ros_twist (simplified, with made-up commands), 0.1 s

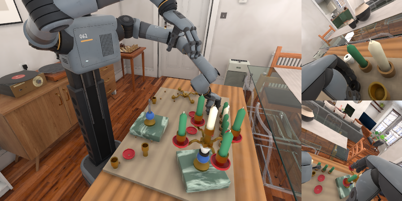R 553 84 405, 0 0 -100, 100 0 0, 96, tips 17 -13 122, 29 106 123, 6 107 125, -18 107 121. L 627 335 34, 3 4 -100, -31 -95 -5, 25, tips 16 -21 124, 25 -62 125, 6 -63 124, -13 -41 62. Base. Camera 869 -441 567, -57 63 -53, 75 67 -1

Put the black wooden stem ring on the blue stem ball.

right_twist: {linear: {x: 0.000, y: 0.000, z: 0.000}, angular: {x: 0.00, y: 0.00, z: 0.00}}
right_gripper: {position: 0.096}
right_thumb: {thumb_x: 0.000, thumb_y: 0.000, thumb_z: 0.000}
right_index: {index_x: 0.000, index_y: 0.000, index_z: 0.000}
right_middle: {middle_x: 0.000, middle_y: 0.000, middle_z: 0.000}
right_ring: {ring_x: 0.000, ring_y: 0.000, ring_z: 0.000}
left_twist: {linear: {x: 0.005, y: -0.014, z: 0.010}, angular: {x: -0.10, y: 0.01, z: 0.00}}
left_gripper: {position: 0.026}
left_thumb: {thumb_x: 0.000, thumb_y: 0.033, thumb_z: 0.005}
left_index: {index_x: 0.000, index_y: -0.022, index_z: 0.005}
left_middle: {middle_x: 0.000, middle_y: -0.021, middle_z: 0.006}
left_ring: {ring_x: 0.000, ring_y: 0.000, ring_z: 0.010}
cmd_vel: {linear: {x: 0.000, y: 0.000}, angular: {z: 0.01}}
